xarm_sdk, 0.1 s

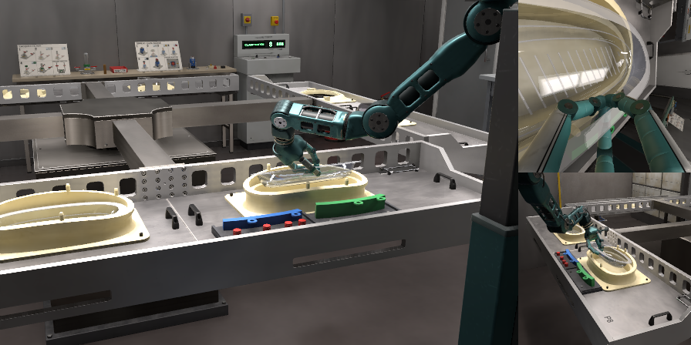R 466 248 1025, 9 -74 -66, -62 -56 55, 1, tips 0 -5 150, 6 3 152, -12 7 154. Base. Camera -1036 1012 1523, 89 -35 -29, -36 -93 0
arm.set_servo_cartesian([466.2, 247.7, 1024.9, 140.5, -31.0, -24.9])
arm.set_gripper_position(4)
arm.move_thumb(0.0, -4.8, 150.3)
arm.move_index(6.0, 3.5, 151.7)
arm.move_middle(-12.2, 7.0, 153.5)
base.move(0.0, 0.0, 0.0)

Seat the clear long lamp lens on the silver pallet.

arm.set_servo_cartesian([469.3, 246.8, 1010.8, 139.7, -29.7, -24.8])
arm.set_gripper_position(203)
arm.move_thumb(0.0, 19.3, 132.6)
arm.move_index(-26.0, -15.2, 120.8)
arm.move_middle(24.7, -14.9, 121.6)
base.move(-0.1, 0.0, 0.0)
